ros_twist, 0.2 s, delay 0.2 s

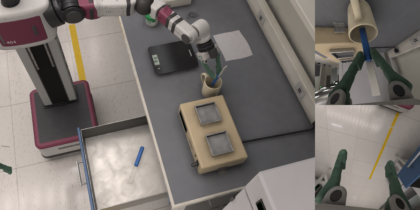R 562 -211 218, 0 0 -100, 0 100 0, 100. L 387 745 317, 61 27 -74, -40 92 0, 16. Camera 1093 244 1530, -45 16 -88, 26 96 4

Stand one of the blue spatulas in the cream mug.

right_twist: {linear: {x: 0.000, y: 0.000, z: 0.000}, angular: {x: 0.00, y: 0.00, z: 0.00}}
right_gripper: {position: 0.100}
left_twist: {linear: {x: 0.002, y: -0.001, z: -0.086}, angular: {x: 0.00, y: 0.00, z: 0.00}}
left_gripper: {position: 0.000}
